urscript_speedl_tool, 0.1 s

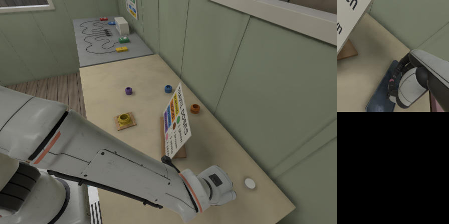R 157 617 187, 0 100 0, 86 0 51, 0, tips 24 51 155, 26 81 157, 9 62 95, -14 58 85, -30 57 77. Base. Camera 625, 3 72 69, 100 -4 0

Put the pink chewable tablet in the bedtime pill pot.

speedl(in_tool([-0.002, -0.005, -0.075, 0.00, 0.00, 0.00]), a=5)
rq_move(254)
set_thumb([0.000, 0.000, 0.000])
set_index([0.000, 0.000, 0.000])
set_middle([0.000, 0.001, -0.014])
set_ring([0.000, 0.000, 0.000])
set_little([-0.010, 0.009, -0.018])
set_base([0.000, 0.000, 0.00])
